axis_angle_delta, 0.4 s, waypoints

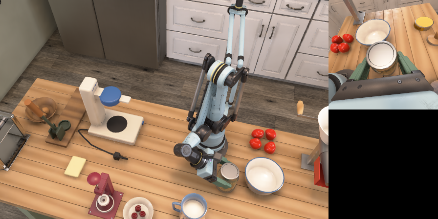R -90 136 85, -78 -9 -62, -12 99 0, 77. Camera -14 669 1132, 17 -58 -80, -96 -27 -1

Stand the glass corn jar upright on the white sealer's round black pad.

position: 4.3 2.4 4.8; rotation: -0.01 -0.01 -1.00 20.9; gripper: 6.8
